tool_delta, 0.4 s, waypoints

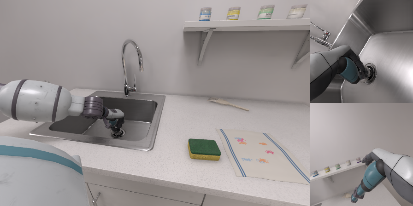R 592 -115 197, -45 50 74, 63 -41 66, 119, tips 21 -14 152, 30 130 154, 6 130 155. L -233 470 597, -21 95 22, -56 7 -83, 6, tips 22 -46 152, 30 -67 153, 5 -77 155. Camera 522, 0 45 89, 100 0 0

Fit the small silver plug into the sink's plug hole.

R500500500 L506495511500500500494t498491497i500501500m501510496
